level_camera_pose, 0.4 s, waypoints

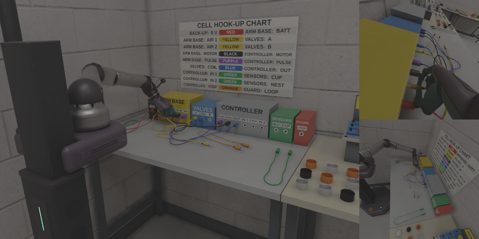R -72 462 1552, 18 93 31, 69 10 -72, 1, tips 16 35 106, 22 56 108, 6 45 62, -10 43 56, -22 42 50. Base. Camera 509, -1 29 96, 100 4 0
R482616638518593531569510428001t500500500i500500500m500500500r500500500l500500500 B500500500

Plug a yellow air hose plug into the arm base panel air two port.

R482615638518593531569510428000t504519489i501482488
